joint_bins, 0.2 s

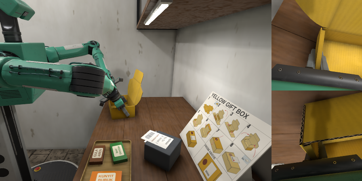R joints 89 31 -111 109 -131 68 -89, 614 -104 849, 51 0 -86, -1 100 -1, 10. L joints 101 26 -126 109 54 -57 100, 610 106 845, 49 0 -87, 0 -100 0, 9. Torso joints 611. Base. Camera 454 -935 1277, 24 92 -31, 97 -25 0

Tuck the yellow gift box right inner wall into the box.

128 128 128 128 129 128 128 17 128 128 128 128 128 128 128 0 128 128 128 128
